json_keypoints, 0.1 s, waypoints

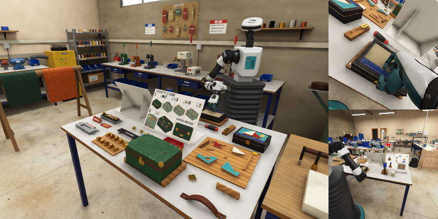R 294 -325 877, 10 10 -99, 81 -58 2, 13, tips 19 27 107, 18 65 109, 7 45 63, -10 43 56, -22 42 51. Base. Camera 1702 -735 1457, -93 -1 -37, -1 100 0
{"arm": {"points": [281.3, -337.8, 995.3, 280.5, -315.7, 876.3, 307.2, -334.8, 877.1], "thumb": [18.9, 27.1, 107.0], "index": [17.7, 65.1, 108.8], "middle": [6.5, 44.8, 62.6], "ring": [-10.0, 42.8, 56.1], "little": [-22.0, 42.1, 50.5]}, "base": [0.0, 0.0, 0.000]}

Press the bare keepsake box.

{"arm": {"points": [281.4, -338.6, 994.7, 280.1, -316.1, 875.7, 307.7, -335.9, 876.5], "thumb": [17.9, 27.6, 107.0], "index": [17.7, 66.1, 107.8], "middle": [6.6, 43.8, 68.6], "ring": [-10.0, 40.8, 62.1], "little": [-22.0, 41.1, 53.5]}, "base": [0.0, 0.1, -0.001]}
